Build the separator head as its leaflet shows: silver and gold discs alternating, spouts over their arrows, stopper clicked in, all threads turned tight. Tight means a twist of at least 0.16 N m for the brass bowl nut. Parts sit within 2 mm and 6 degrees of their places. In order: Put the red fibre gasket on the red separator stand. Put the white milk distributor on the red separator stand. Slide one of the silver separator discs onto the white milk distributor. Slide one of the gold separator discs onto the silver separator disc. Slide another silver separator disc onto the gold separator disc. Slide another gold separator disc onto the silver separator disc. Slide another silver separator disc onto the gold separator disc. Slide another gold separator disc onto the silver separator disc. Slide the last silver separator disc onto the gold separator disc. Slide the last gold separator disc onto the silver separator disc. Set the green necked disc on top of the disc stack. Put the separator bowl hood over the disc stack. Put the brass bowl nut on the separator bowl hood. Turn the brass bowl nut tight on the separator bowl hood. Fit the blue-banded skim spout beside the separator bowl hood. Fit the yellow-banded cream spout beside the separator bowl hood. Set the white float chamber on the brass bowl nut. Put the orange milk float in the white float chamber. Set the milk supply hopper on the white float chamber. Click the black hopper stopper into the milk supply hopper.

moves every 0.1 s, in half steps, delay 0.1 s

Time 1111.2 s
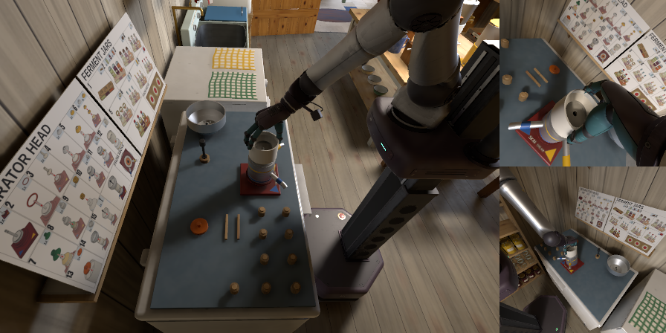C550 R520645398488599496406488469090t514493624i524599625m506599625r490543556l478542551e571529362

hold
R501500504502500502500
R501504504506500501500
R500510502506500501500
R502516502504500501500
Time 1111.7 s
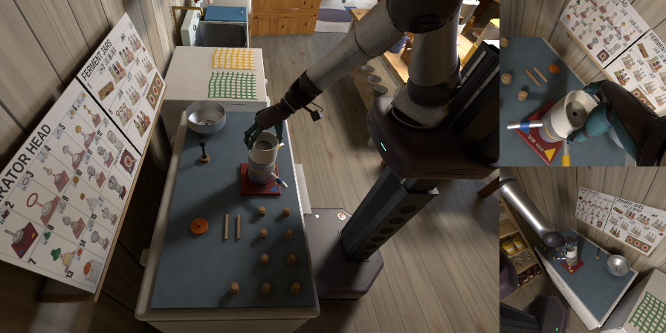C550 R520646398488599498406488469091t514493624i524599625m506599625r490543556l478542551e571529362

R502520502
R502520502
R500514502
hold
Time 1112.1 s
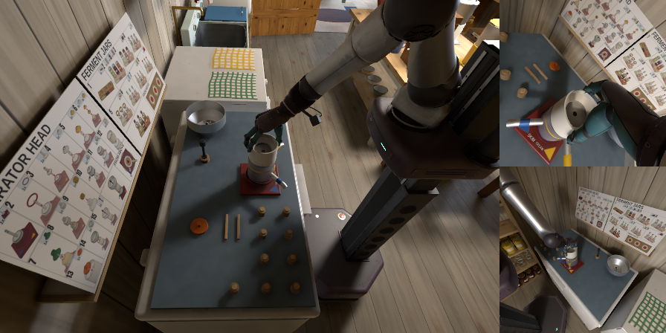C550 R519649398488599500406488468090t514493624i524599625m506599625r490543556l478542551e569532360

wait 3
Rt500513503i499490502m500492501
R503496503t500501500i500500501m500499500
Rt500499500i500502500m500502500
Rt500498500i500503500m500504500
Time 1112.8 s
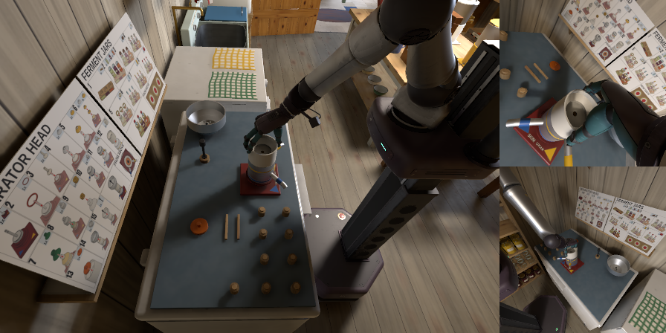C550 R519650398488599500406488468095t514490624i524601625m506599626r490543556l478542551e568533360

R502494502t500497499i500505499m500506500r500499502l500499501
R502492502t501499500m500506500r500500504l501497503
R502480502m500503500r500499504l501498505
R500466500i499500500e527474500
